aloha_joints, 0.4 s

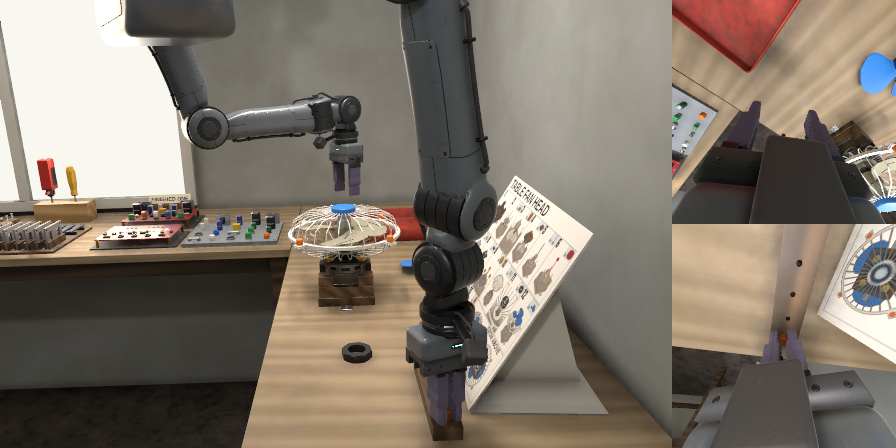R joints 44 73 -121 85 -14 -7 21, 181 -538 32, 0 -1 -100, 98 -17 0, 12. L joints 10 0 -6 88 7 -98 0, 490 210 178, 0 0 -100, 0 -100 0, 64. Torso joints 594. Base. Camera -263 -1033 473, 48 84 -26, 86 -51 -4
[0.174, -0.003, -0.113, 1.535, 0.122, -1.710, -0.009, 0.68, 0.764, 1.271, -2.106, 1.478, -0.246, -0.130, 0.362, 0.13, 0.594, 0.000, 0.000, 0.000]

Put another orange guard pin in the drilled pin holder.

[0.175, -0.003, -0.113, 1.535, 0.122, -1.710, -0.009, 0.68, 0.765, 1.273, -2.106, 1.480, -0.247, -0.130, 0.362, 0.29, 0.594, 0.000, 0.000, 0.000]
